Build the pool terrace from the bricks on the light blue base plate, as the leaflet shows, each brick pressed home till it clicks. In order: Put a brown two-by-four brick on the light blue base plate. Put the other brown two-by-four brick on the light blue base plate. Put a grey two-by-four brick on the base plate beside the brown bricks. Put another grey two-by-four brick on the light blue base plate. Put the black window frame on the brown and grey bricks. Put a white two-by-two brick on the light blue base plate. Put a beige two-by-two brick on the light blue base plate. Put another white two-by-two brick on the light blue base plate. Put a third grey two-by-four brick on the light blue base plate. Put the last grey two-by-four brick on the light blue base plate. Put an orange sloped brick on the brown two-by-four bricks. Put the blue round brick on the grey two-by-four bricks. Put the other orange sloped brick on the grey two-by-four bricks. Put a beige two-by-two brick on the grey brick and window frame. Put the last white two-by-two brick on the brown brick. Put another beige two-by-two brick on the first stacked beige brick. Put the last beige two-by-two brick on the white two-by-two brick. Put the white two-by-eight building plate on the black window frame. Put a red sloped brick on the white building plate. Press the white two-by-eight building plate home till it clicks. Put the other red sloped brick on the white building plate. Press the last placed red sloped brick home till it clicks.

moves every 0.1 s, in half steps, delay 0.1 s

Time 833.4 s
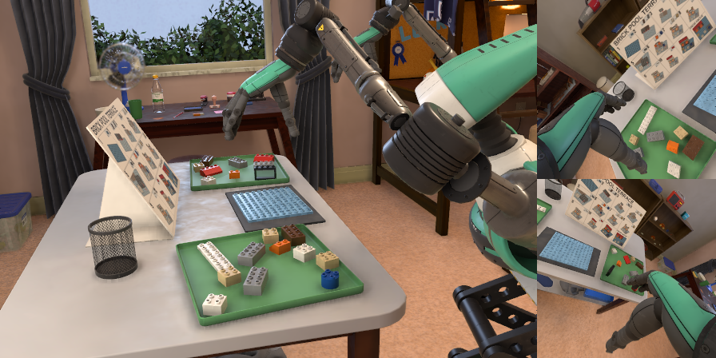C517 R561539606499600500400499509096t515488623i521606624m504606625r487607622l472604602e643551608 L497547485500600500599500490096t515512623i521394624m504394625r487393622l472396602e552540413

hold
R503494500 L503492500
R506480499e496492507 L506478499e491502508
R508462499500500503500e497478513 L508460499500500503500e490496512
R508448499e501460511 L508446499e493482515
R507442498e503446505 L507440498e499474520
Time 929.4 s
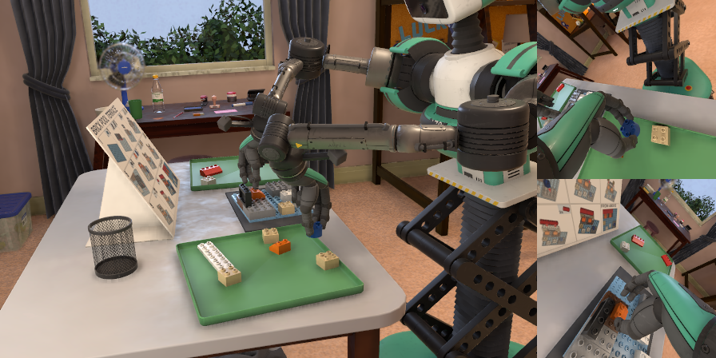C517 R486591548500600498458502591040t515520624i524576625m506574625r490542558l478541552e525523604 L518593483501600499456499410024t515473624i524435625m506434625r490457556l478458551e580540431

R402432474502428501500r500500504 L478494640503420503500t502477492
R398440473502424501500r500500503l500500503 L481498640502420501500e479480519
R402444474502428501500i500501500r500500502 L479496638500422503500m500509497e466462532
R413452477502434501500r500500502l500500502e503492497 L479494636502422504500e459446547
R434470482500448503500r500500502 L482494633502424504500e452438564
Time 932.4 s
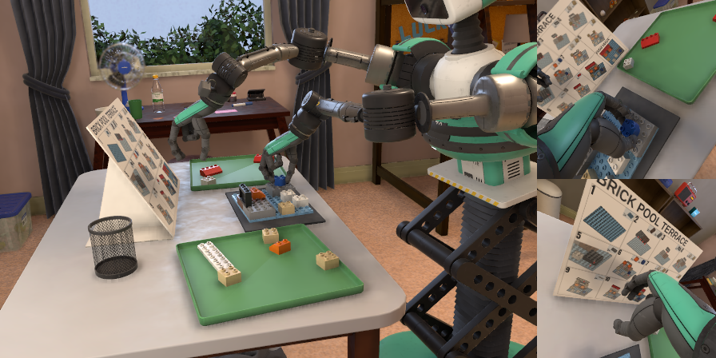C517 R453572539500600500404500528044t515518624i524576625m506576625r490540566l479539559e526518603 L505598573500600502598500479024t515473624i524434626m506434625r490457556l478458551e555543485

L503526500m499517492e503528500
L503526500e503526503
L503528500
L500524500t503473490i498515495m500513495
L500514500t501492498i499505499m500504499
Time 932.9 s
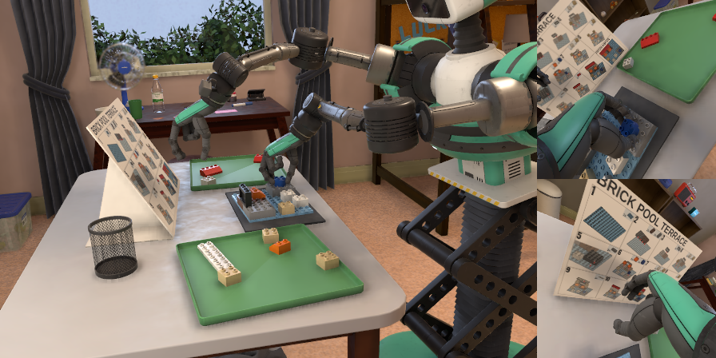C517 R453572539499600500404499528044t515518624i524576625m506576625r490540566l479539559e526518603 L505599573499600502598501479023t514472624i524435625m505434624r490457556l478458551e555547485

L500504500t500499500i500501500m500501500
L501502498t500499500
Lt501496500i500501500m501499501r500503510l501503509
Lt502489498i499504499m501502500r500503509l501503508
Lt502480495i498508497m500506498r500502505l501501504
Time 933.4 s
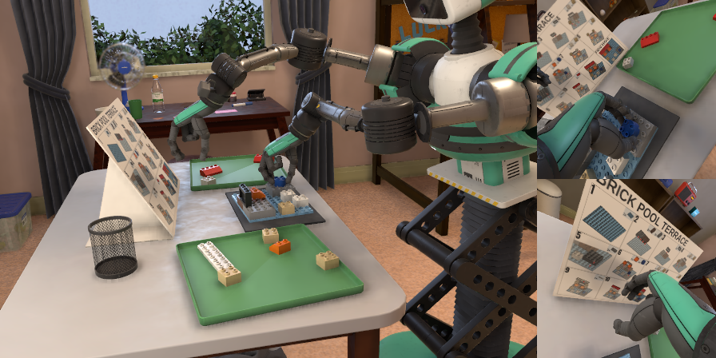C517 R452572539500600500404500528044t515518624i524576625m506576625r490540566l479539559e526518603 L505599573500600502598500479026t514474624i524434626m506433625r490458557l478459552e555547485

Lt503475492i498512496m500510496r500500498l501500498
L500502500t501489498i499506499m500505499r500500498l500500498
L500500500t500502500i500500501m500499500r500500501l500500501
L500498500t500503500i500499500r500500501l500500501
Lt500503500i500498500m500498500l500500501
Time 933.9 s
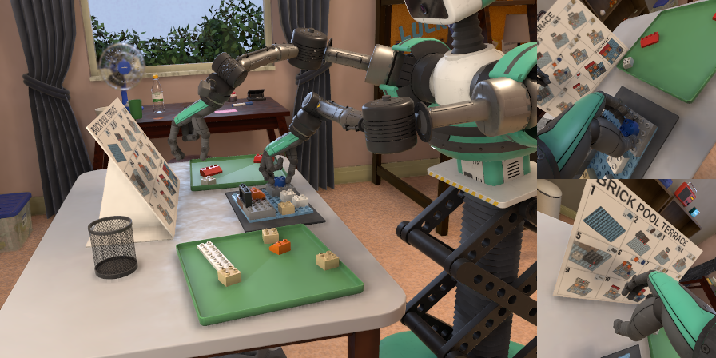C517 R453572539500600500404500528044t515518624i524576625m506576625r490540566l479539559e526518603 L505599573500600501598500479026t515473624i524433626m506432625r490460562l479461556e555547485

L501490498t500503500i500498500m500497500
L503472497t500501500i500499500m500499500
L505454475500506500500t500505500i500493500m500494500r500500501
L511444442500514500500t500506500r500500502l500500501
L517452407500520500500l500500502e511480395
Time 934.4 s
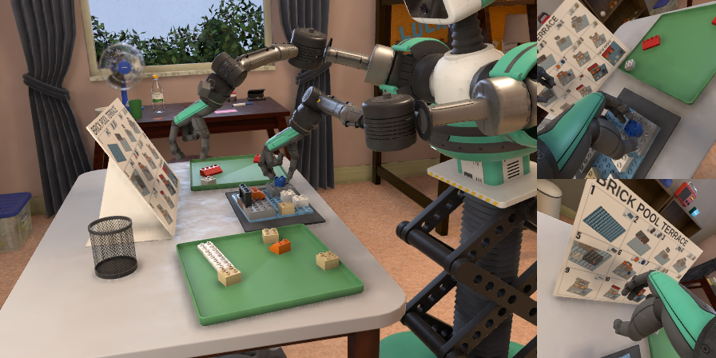C517 R452572539500600500404500528044t515518624i524576625m506576625r490540566l479539559e526518603 L506594572500600501598500478033t514477624i524429626m506429625r490460563l478461557e555545483

L520470384500526500500t501503500r500500502e526486371
L522486373498528499500e542496364
L524494370498530499500r500500501l501500501e555502367
L526496371500530497500e567504374
L527500369500530497500e579504381
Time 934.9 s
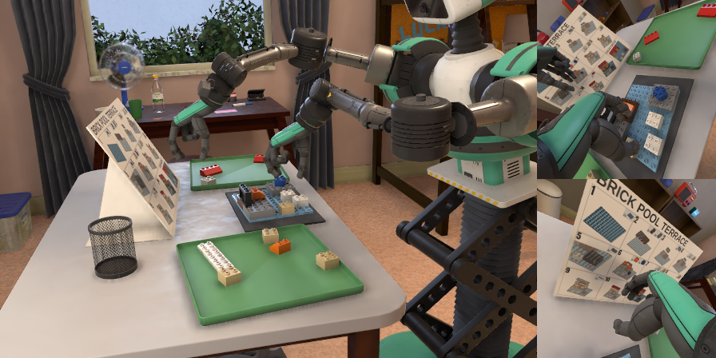C517 R452572539500600500404500528044t515518624i524576625m506576625r490540566l479539559e526518603 L510586544500600501591501458043t515482624i524424626m506424625r490460565l478461559e563543453

R508502491500496500500 L524498370500530497500e588502393
R522508477500488500500 L526496371500530500500e593500406
R544522453500476500500 L526498371500530500500e597500417
R564532428500464500500 L526498371498530499500e597500429
R579538410500456500500 L524496370500530497500e594498443
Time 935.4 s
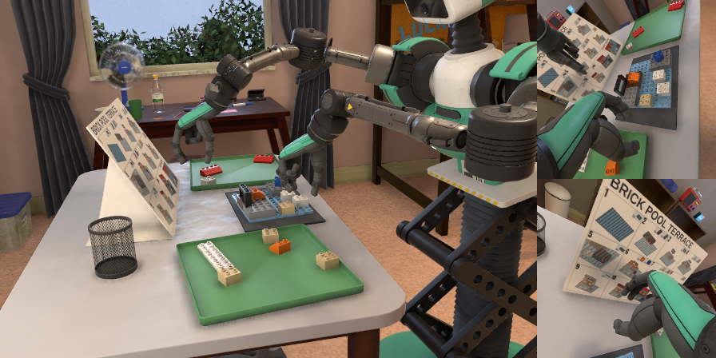C517 R457574534499600500402499521044t515518624i524576625m506576625r490540566l479539559e526518603 L517586512500600501577501436043t515482624i524424626m506424625r490460566l479461560e585543427

R588540402501452498500 L524496370500530497500
R591542402501450498500 L524496370500530500500
R591542399498448499500e494510469 L524498370500530500500
R590542400498448499500e495508462 L524498370500530497500
R590542400498450499500e494514454 L523498371500530497500
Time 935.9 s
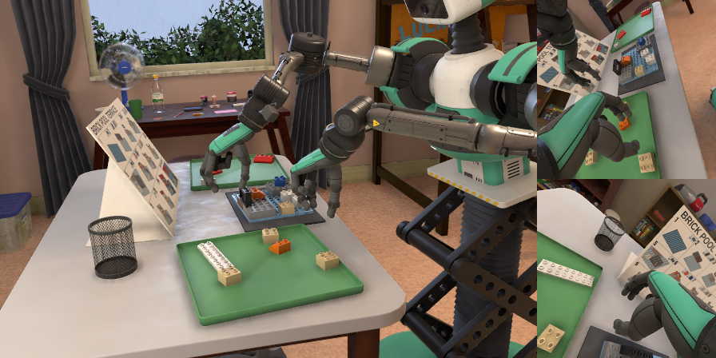C517 R476583513499600501401500484044t515518624i524576625m506576625r490540566l479539559e525520598 L522585483499600500560501420043t515482624i524424626m506424625r490460566l479461560e607543416

R587542403500450500500e495518449 L522498376498530499500
R583542405500452500500 L522500381498528499500
R567540425498462499500 L518506409500522500500
R544542453498476499500 L512520445500514500500
R518530481 L503522477498506499500
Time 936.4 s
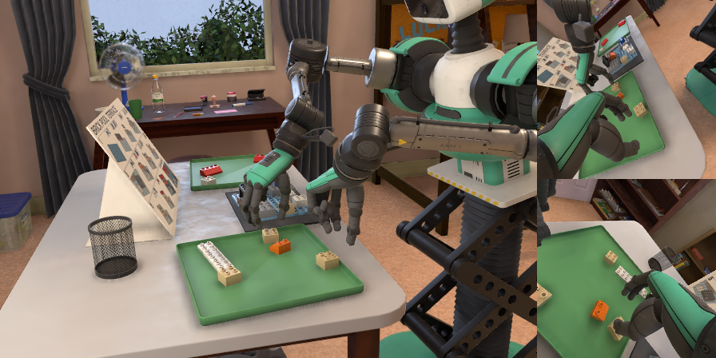C517 R498593489500600501417500444044t515518624i524576625m506576625r490540566l479539559e524525586 L528585452500600500539500408043t515482624i524424626m506424625r490460566l479461560e616543414

R507516495500496500500
R500502500 L500502500
hold
hold
R506502499 L507500501
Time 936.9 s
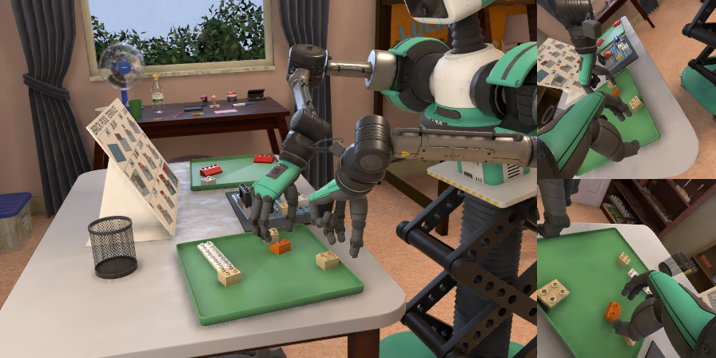C517 R502599485500600500422500438044t515518624i524576625m506576625r490540566l479539559e524527584 L529588448500600500535500406043t515482624i524424626m506424625r490460566l479461560e617543414

R511508499498502499500 L513500500
R511516499 L513498500
R506520499
R502522501e499504494
R499520502t500503500i500498500m500498500
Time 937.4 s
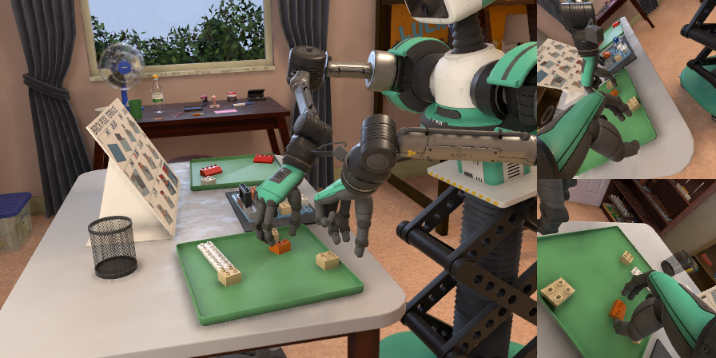C517 R504601485501600500421500439044t515518624i524576625m506576625r490540566l479539559e524529583 L531588447500600500535500406043t515482624i524424626m506424625r490460566l479461560e618543413

R499516502t500508500i500492500m500492500 L500500500
R500508500t500511500i500488500m500489500
Rt500509499i500496500m500496499
Rt500498500i500499500m500499500
R500502500t501513497i499494498m500494498r500500499l500500499
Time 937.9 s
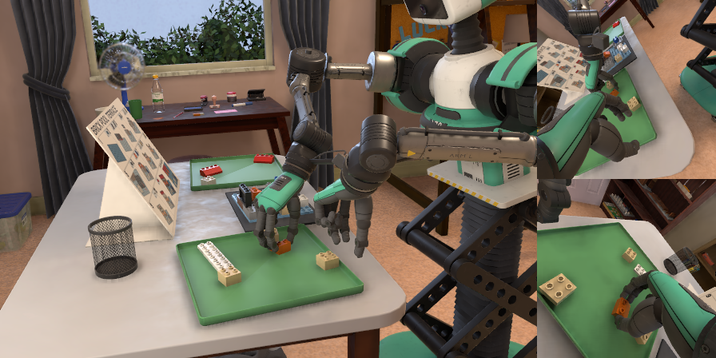C517 R504605485501600499421500439029t515525624i524568626m506568625r490540566l479539559e524530583 L531588447500600500535500406043t515482624i524424626m506424625r490460566l479461560e618543413

Rt502526491i498485496m499485495r500500497l500500497
Rt504539484i498480494m499481492
R502496501i498481494r500500497
R500482503500504500500t504538484i498480494m499481492r500500497l501501498
R498464509499510502500i497480493l501501498
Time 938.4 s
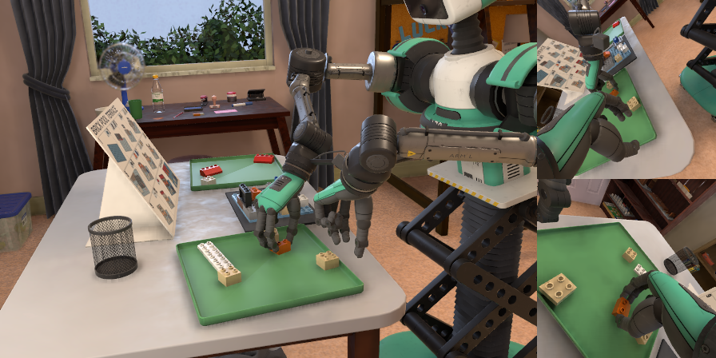C517 R504605485501600500421500439025t515527624i524567625m506567625r490540563l479539556e524530583 L531588447500600500535500406043t515482624i524424626m506424625r490460566l479461560e618543413

R494452529499532502500t504536485i497481494r500500497l501501498
R492450551500556500500t504533487i498483495m500484494l500500498e504466514
R489458564500572500500t503530489i499485495m500486495r500501497l500500498e505468507
R487468569502580501500t503527490i499486495m500487495l500500498e504476501
R487478572502582501500t502525491i499487496m500488495r500501498l500501498e502490501
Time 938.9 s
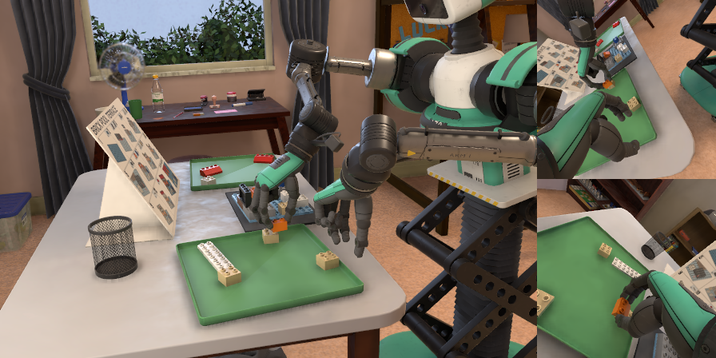C517 R502595493500600499405500468026t515526624i523567625m506567625r490540559l479540553e524524586 L531588448500600500535500406043t515482624i524424626m506424625r490460566l479461560e618543413

R487482572500582500500t502523493i499488497m500489496e501494498
R484482573500582500500r499501499e501494498
R484482573503584500500m500488496l500501499e501498496
R487484572503584500500r500501499e500502497
R488486571503582500500e501496498
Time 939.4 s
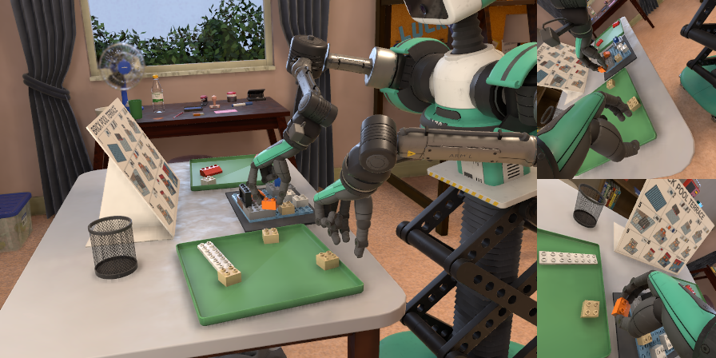C517 R498590511499600499407500537026t515526624i524567625m506567625r490542557l478541551e525522586 L531588448500600500535500406043t515482624i524424626m506424625r490460566l479461560e618543413

R487490572502582501500t502525492r500501499e505478494
R486494571502582501500e508468499
R488510568500578500500t503526491i498488496m499488495e507476495
R487524559500568500500t503527491i498487496m499487495e503492497
R491534539500544500500e498506496
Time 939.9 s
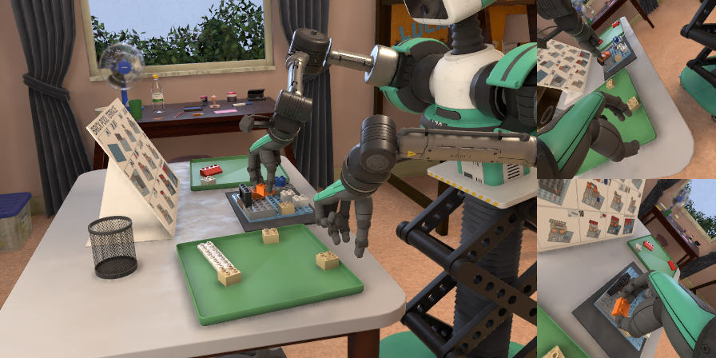C517 R495589529499600499452500588026t515526624i524567625m507567625r490543556l478542551e526518586 L531588447500600500535500406043t515482624i524424626m506424625r490460566l479461560e618543413

R496540520501522498500t503528490
R499526504
R500508500
hold
hold
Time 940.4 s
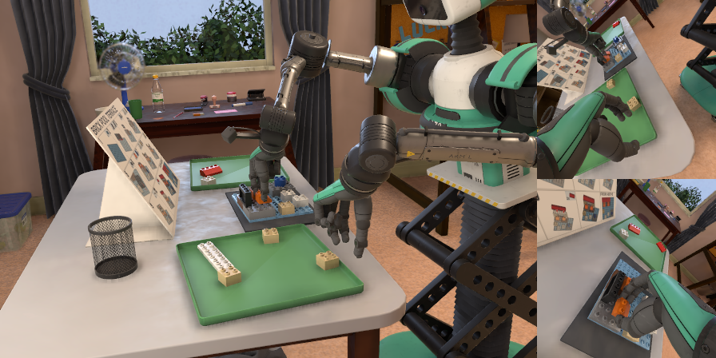C517 R493596534500600500472500596026t515526624i524567625m506567625r490543556l478542551e525520585 L531588447500600500535500406043t515482624i524424626m506424625r490460566l479461560e618543413

hold
R502504501 L495504512
R505508504 L491510526
R505510504 L484518554e479500503
R502510501t503527491 L479526576
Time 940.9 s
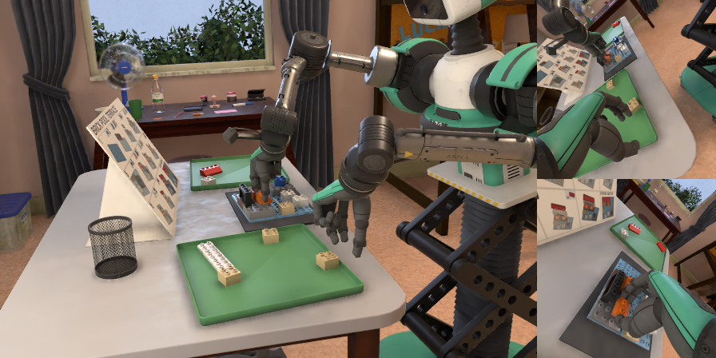C517 R494597534500600500472500596026t515526624i524567625m506567625r490543556l478542551e525520586 L530589450500600500535500406043t515482624i524424626m506424625r490460566l479461560e617544414

R500508503 L476532586
R500508503 L477538582
R500512503t503526491m499488495 L484536557
R502518501500500500500 L491530529
R502522501 L497518510
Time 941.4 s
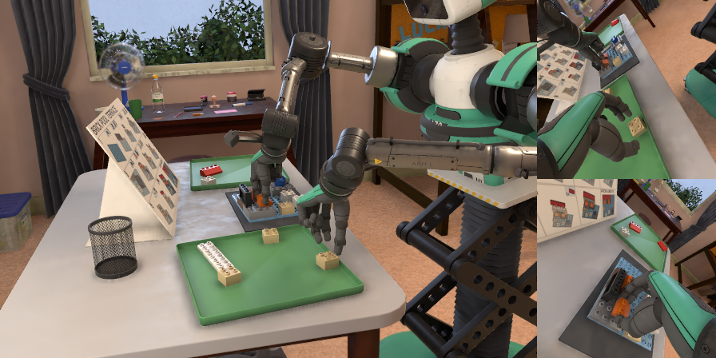C517 R494598534499600500471500596026t515526624i524566625m506567625r490543556l478542551e525521586 L525597468501600500535500406043t515482624i524424626m506424625r490460566l479461560e608547416

R503522503t503528491
R503526503t503530489i498485495m500486495
R503528503t503533488i498484495m499484494
Rt503534487i498483495m499484494
Rt503532488i498484495
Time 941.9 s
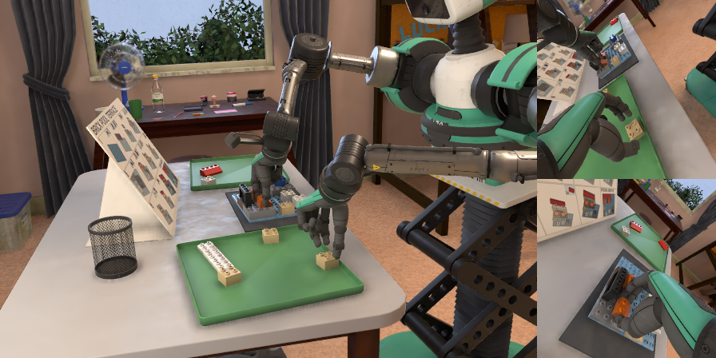C517 R494600534498600499471500596025t515526624i524566625m506567624r490543556l478542551e525522586 L525599469500600500535500406043t515482624i524424626m506424625r490460566l479461560e608548416

R502516501t503529490i498486496m500486495
R499506502t502527491i498487496m500487496
R499506502t502525492i498488497m499488496
Rt502523493i498489497m499489496
R502506501t502521494i499490498m499490497
Rt502520495m500491497
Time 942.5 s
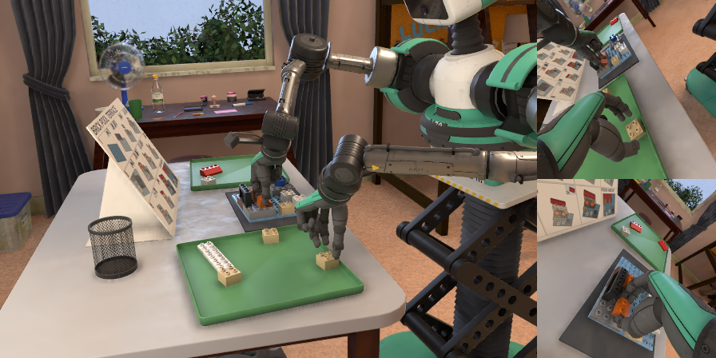C517 R494599534499600500471500596026t515526624i523567625m506567625r490543556l478542551e525522586 L524599469500600500535500406043t515482624i524424626m506424625r490460566l479461560e608548416

Rt502519495i499491498
R502504501t501510498i499495499m500495499 L497502500
R502500501t500501500i499500500m499500500 L494502501
R500498500t500499500i500501500m500501500 L492504501
Rt500499500i500502500m500502500 L489504501
R502490501t500499500i500502500m500502500 L492508501
R502472501t500498500i500503500m500503500 L494512501
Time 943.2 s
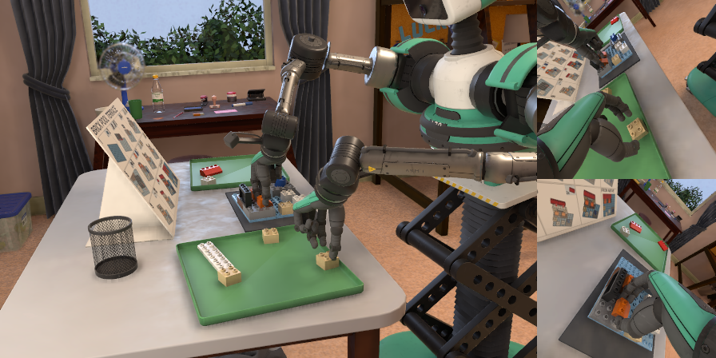C517 R494599534500600500471500596030t515524624i523568626m506568625r490543556l478542551e525522586 L523600469500600500535500406043t515482624i524424626m506424625r490460566l479461560e606548417

R491452514500496500500t500495500i500505500m500505500r500499501l500499501e506472521 L500516500
R478440536498490499500t500494500i500506500m500506500r500499502e508462538 L502520501
R460450568500484500500r500498506l501498505e511464569 L502518501499500502500t500494500i500507499m500505500
R444476596500476500500t500498500r500499505l501499504e510480589 L500514500t500489500i500512499m500511500
R431500612500472500500l501499506e514494597 L500506500t500495500i499503500m500502500
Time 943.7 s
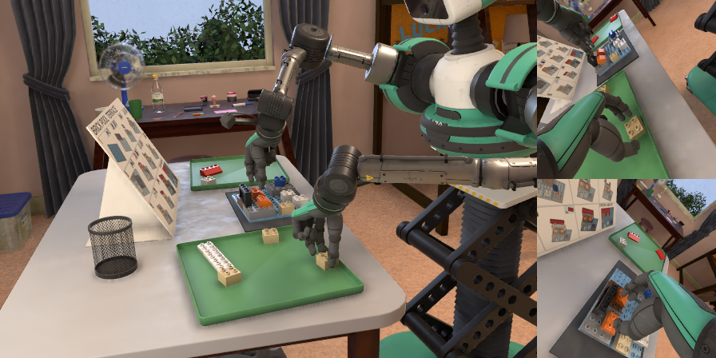C517 R490588541500600500466500594043t515518624i523575626m506575625r490541558l478541552e526515594 L522604469500600500535500406041t515481624i524425626m506425625r490460566l479461560e606549417

R430514616501470498500r500500502l500499504e518504601 Lt501483496i499508498m500507498r500500498l500500498
R430518616501470498500r500500502l500499504e520512592 Lt503471490i498514496m500511495r500500497
R432518615500470500500r500500502l500500502e523522592 Lt504463484i498520493m500517493l501500497
R432520615500470500500r500500502e526532588 L500500500t504466485r500500497
R430520616500470500500r500500502e531548585 Lt505465485i497522493m499518493r500500497l501499497
